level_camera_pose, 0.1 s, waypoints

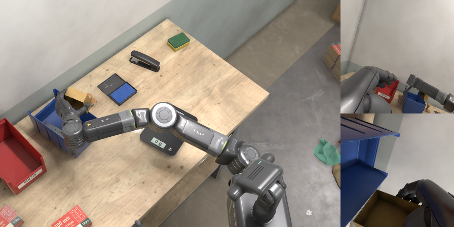R -258 1297 890, 37 37 85, -92 4 38, 71, tips 15 2 125, 21 89 126, 4 88 125, -12 87 121, -28 85 109. L 45 1113 351, -8 40 91, 93 35 -8, 96, tips 15 12 123, 21 -106 124, 4 -106 125, -13 -107 122, -28 -104 102. Camera 1494, 6 83 55, 100 -7 0
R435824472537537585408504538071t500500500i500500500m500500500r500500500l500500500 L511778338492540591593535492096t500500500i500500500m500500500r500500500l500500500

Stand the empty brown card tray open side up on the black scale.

R443824472535552578408504538057t500507500i500497500m499497500r500499500
